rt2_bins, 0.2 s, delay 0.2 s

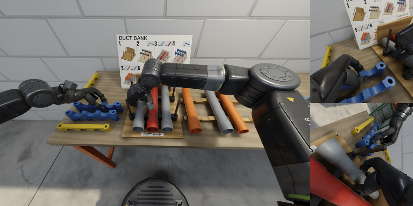R 512 80 51, 34 -19 -92, -1 98 -21, 37, tips 16 20 125, 24 73 126, 6 73 125, -10 43 56, -22 41 51. L 496 266 56, -2 -44 -90, -100 3 1, 13, tips 15 -33 126, 21 -61 127, 4 -60 125, -10 -40 66, -21 -39 60. Base. Head 1 39. Camera 167 3 448, 65 1 -76, 1 -100 0

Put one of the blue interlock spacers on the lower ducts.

0 128 126 155 128 128 128 127 128 123 128 129 133 128 128 132 128 128 127 130 128 127 129 128 128 128 128 128 128 254 128 128 128 128 128 128 128 128 128 128 128 128 128 128 128 128 128 128 128 128
